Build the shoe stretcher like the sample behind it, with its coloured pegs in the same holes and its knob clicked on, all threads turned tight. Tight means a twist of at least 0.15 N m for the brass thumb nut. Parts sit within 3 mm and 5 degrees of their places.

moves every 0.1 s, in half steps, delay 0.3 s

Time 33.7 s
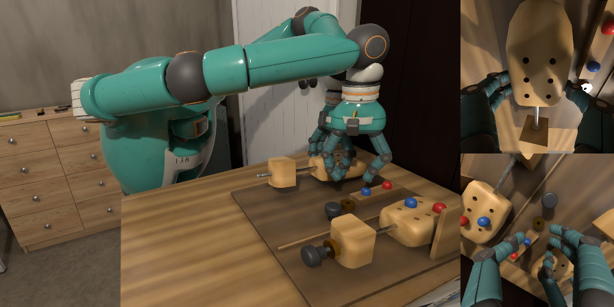C521 R556562372501600501411500546038t500472645i512527647m488527647e481509375 L555569400490599496532500405075t500547645i512454646m488457647e560485472

hold
hold
hold
hold
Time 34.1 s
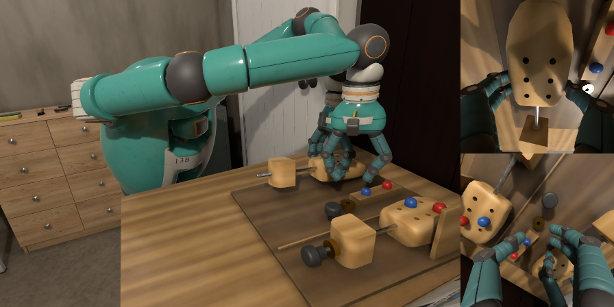C521 R556562372501600501411500546038t500472645i512527647m488527647e481509375 L555570401489599496532499405075t500547645i512454646m488457647e561485473

hold
R498498501
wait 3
R501510502
R501520502
R499534502
R499542502
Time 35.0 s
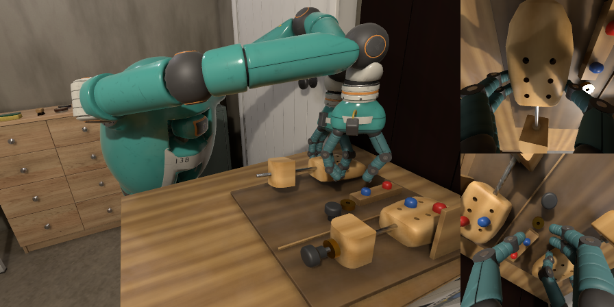C521 R556562371501600501411500546038t500472645i512527647m488527647e481509375 L555570401489599496532499405075t500547645i512454646m488457647e561485473

R500544500
R500540500
R501536502
R501532502
